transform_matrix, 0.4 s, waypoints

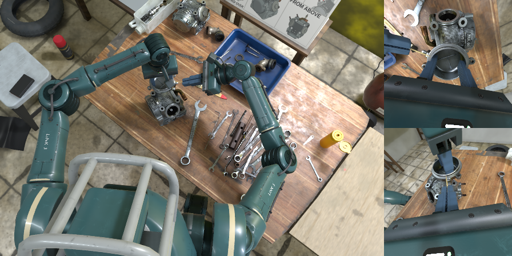R 547 -55 167, -6 88 -48, 100 8 1, 1. L 544 32 160, 0 2 -100, -31 95 2, 47. Base. Camera 76 -118 1098, 31 2 -95, 12 -99 2
right matrix: -0.046 0.997 -0.064 0.547 0.477 0.078 0.876 -0.055 0.878 0.010 -0.479 0.167; gripper: 0.001
left matrix: -0.950 -0.312 0.000 0.544 -0.312 0.950 0.017 0.032 -0.006 0.016 -1.000 0.160; gripper: 0.047
base: 0.000 0.000 0.000

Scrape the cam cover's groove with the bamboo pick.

right matrix: -0.048 0.996 -0.071 0.547 0.474 0.085 0.877 -0.054 0.879 0.009 -0.476 0.166; gripper: 0.000
left matrix: -0.574 -0.819 0.001 0.547 -0.819 0.574 0.007 0.030 -0.006 0.003 -1.000 0.161; gripper: 0.050
